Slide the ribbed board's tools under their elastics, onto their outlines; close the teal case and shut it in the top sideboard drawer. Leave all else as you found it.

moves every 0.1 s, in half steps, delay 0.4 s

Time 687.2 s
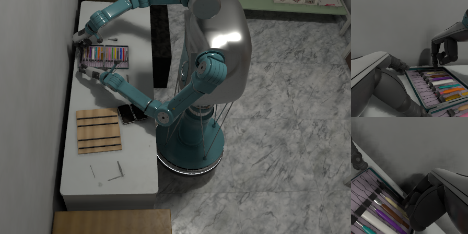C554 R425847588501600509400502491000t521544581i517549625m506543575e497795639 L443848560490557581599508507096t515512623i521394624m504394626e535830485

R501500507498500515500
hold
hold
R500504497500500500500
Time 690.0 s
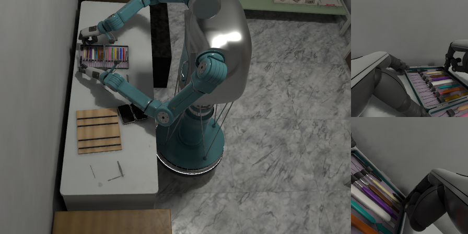C554 R427848598472596506404472491000t521544581i517548625m506543575e510800655 L443848560490557581599508507096t515512623i521394624m504394625e535830485

R503502470
R503502473
R501500483
hold
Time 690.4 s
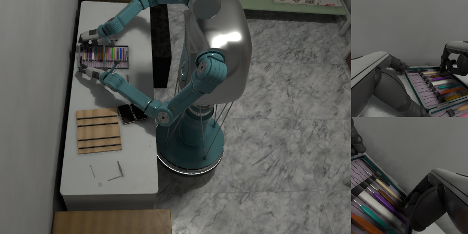C554 R427849593472596506404472491000t521544581i517548625m506543575e508801652 L443848560490557581599508507096t515512623i521394624m504394625e535830485

hold
Ri500499500
hold
hold
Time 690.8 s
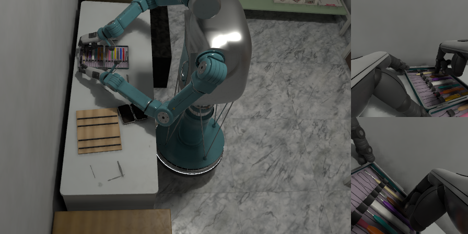C554 R428849588472596506404472491000t521544581i517548625m506543575e507803648 L443848560490557581599508507096t515512623i521394624m504394625e535830485

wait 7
R497490500500500497500
R494480500500500492500
R492484497502500482500
R489494494503500473500
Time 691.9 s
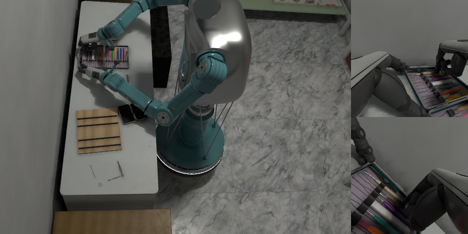C554 R428849588472596506404472491000t521544581i517547624m506543575e507803648 L443848560490557581599508507096t515512623i521394624m504394625e535830485

R486498488503500468500
R485498487503500465500
R486498488503500465500
R488500490503500468500
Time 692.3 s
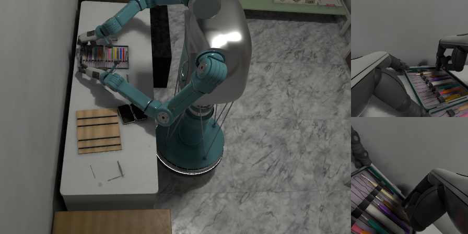C554 R427847588478597507403479490000t521544581i517547624m506543575e504800647 L443848560490557581599508507096t515512623i521394624m504394625e535830485

R490500492502500476500
R495504494501500486500
R497510497
R499514499500500497500
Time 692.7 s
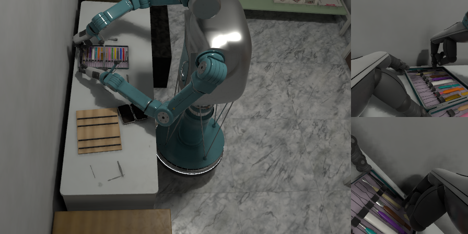C554 R425847585504599509401504490000t521544581i517547624m506543575e497795637 L443848560490557581599508507096t515512623i521394624m504394625e535830485

R503512500
R506504500 Lm500500501
R506500500e501496510
R506500500i500502501
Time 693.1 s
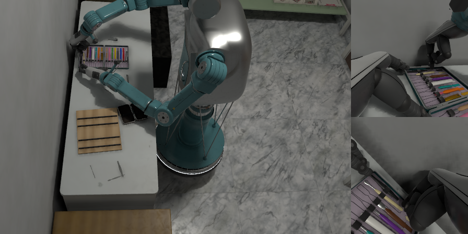C554 R424848584516598510402517490000t521544581i517547624m506543575e495793631 L443848560490557581599508507096t515512623i521394624m504394625e535830485

R504500502
R506498503500500503500
R506492503500500508500
R505484506498500515500
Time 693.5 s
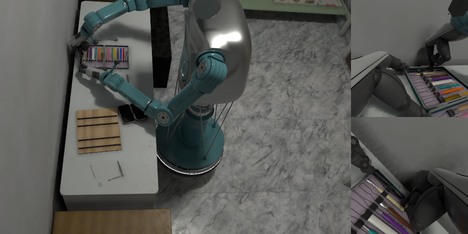C554 R425849584517598510402518490000t521544581i517547624m506543575e495793631 L443848560490557581599508507096t515512623i521394624m504394625e535830485

R505486512499502525500i500499500 Lm500499499
R508494517497502532500
R509498519496500537500
R511500517496498537500
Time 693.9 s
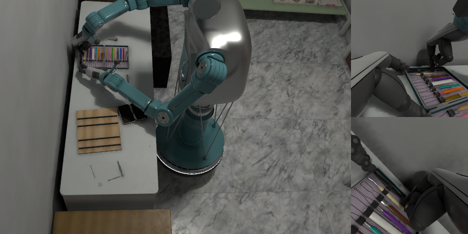C554 R426848584514599510402515490000t521544581i517549625m506543575e495794634 L443848560490557581599508507096t515512623i521394624m504394626e535830485

R509500516497500532500 Lm500501500
R508500515497500527500
R505500509499500517500
hold
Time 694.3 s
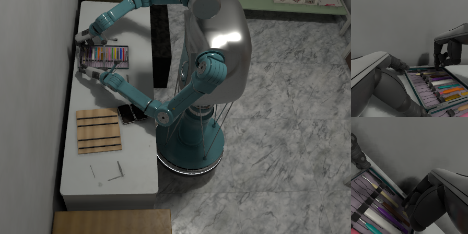C554 R426846588491599508401492491000t521544581i518547624m506543575e501797644 L443848560490557581599508507096t515512623i521394624m504393625e535830485

hold
hold
R509494516
R517490530e513484532
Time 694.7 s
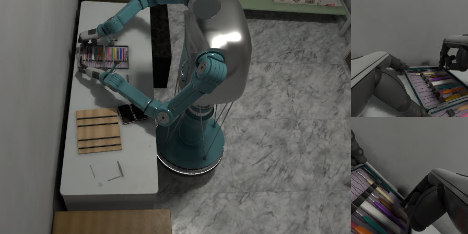C554 R427846590472596506404472491000t521544581i518547624m506543575e507801650 L443848560490557581599508507096t515512623i521394624m504394625e535830485

R517502528
R511516517
R505524506
R503524497
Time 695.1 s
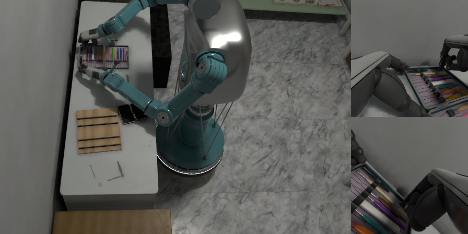C554 R428845592471596506404472491000t521544581i518547624m506543575e507801651 L443848560490557581599508507096t515512623i521394624m504394625e535830485

R501514480
R502506466
R503502462
R503500468
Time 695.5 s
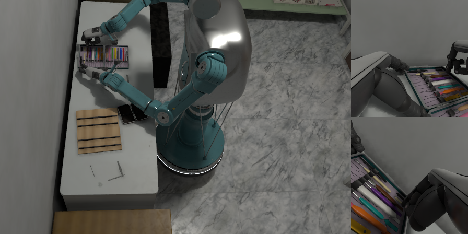C554 R430847596472596506404472491000t521544581i518547624m506543575e510800655 L443848560490557581599508507096t515512623i521394624m504394625e535830485

R503500470i499502501
R501502472
R499502482
hold
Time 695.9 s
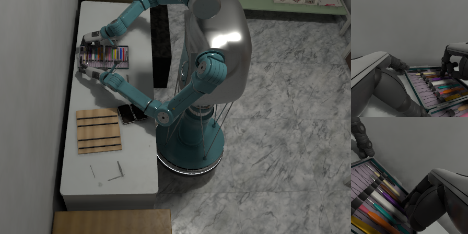C554 R431849590471596506404472491000t521544581i518547624m506543575e508803651 L443848560490557581599508507096t515512623i521394624m504394625e535830485

Ri500499500
hold
R500500500 Lm500500501
R500490506
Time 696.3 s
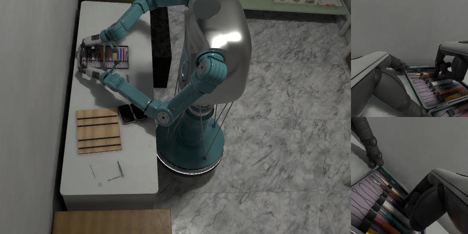C554 R431849585472596506404472491000t521544581i517549625m506543575e507804647 L443848560490557581599508507096t515512623i521394624m504394625e535830485

R501482516
R504486534
R509494546e515482540
R512498551
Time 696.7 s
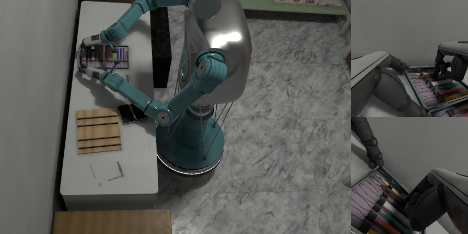C554 R431849585472596506404472491000t521544581i517548625m506543575e507804647 L443848560490557581599508507096t515512623i521394624m504394625e535830485

R512502549
R507510529 Lm500500499
R503518503
R501514483501500499500
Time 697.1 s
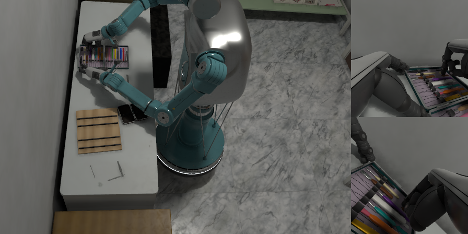C554 R432847591472596506404472491000t521544581i517547624m506543575e509801653 L443848560490557581599508507096t515512623i521394624m504394626e535830485

R503506470
R502500466
R501500469
R503500470 Lm500500501
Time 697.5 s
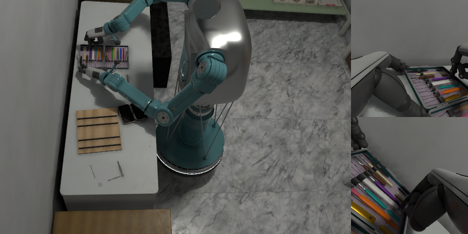C554 R434849597472596506404472491000t521544581i517547624m506543575e512801657 L443848560490557581599508507096t515512623i521394624m504394625e535830485

R503500473
R502500485
R500500494i500501500
hold
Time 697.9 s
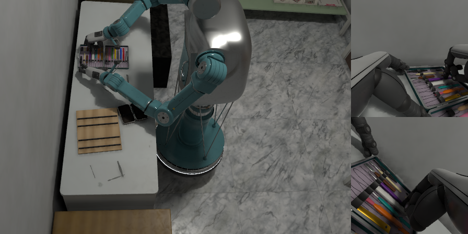C554 R434849591472596507404473491000t521544581i517547624m506543575e510803653 L443848560490557581599508507096t515512623i521394624m504394625e535830485

Ri500502501
R500498500
R500490506
R501482518i499503501
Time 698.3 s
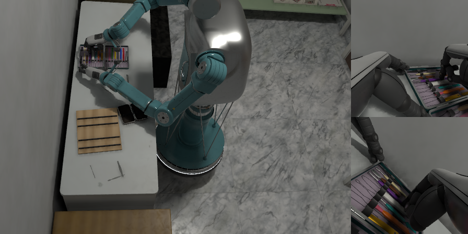C554 R435849587472596507404473491000t521544581i517547624m506543575e509804650 L443848560490557581599508507096t515512623i521394624m504394626e535830485

R506486548i500501500e517478542
R511498568e529476555
R509510549i500499500
R504518510i500499500
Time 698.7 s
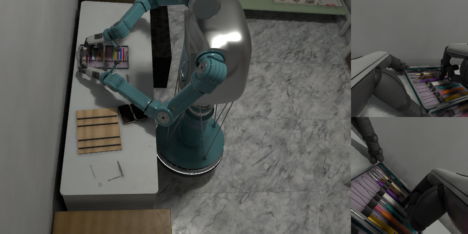C554 R435849587472596506404473491000t521544581i518548624m506543575e509804651 L443848560490557581599508507096t515512623i521394624m504394626e535830485

R502514482
R506506471
R507500469
R507500469i500501500
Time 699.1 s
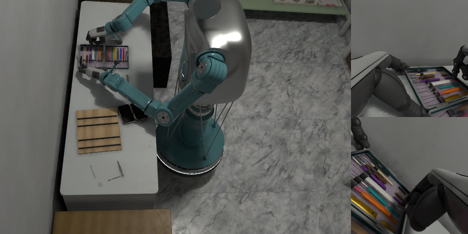C554 R436848598472596506404472491000t521544581i517548624m506543575e513800659 L443848560490557581599508507096t515512623i521394624m504394626e535830485

R504500472
R504500475i500501500
R502500485
hold
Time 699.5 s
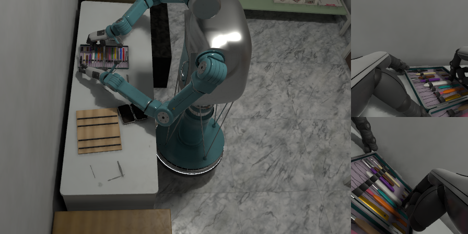C554 R437849594472596506404473491000t521544581i517548624m506543575e512802656 L443848560490557581599508507096t515512623i521394624m504394626e535830485

hold
R500488500499500496500i499503501
R503480500499500493500
R503484497501500483500
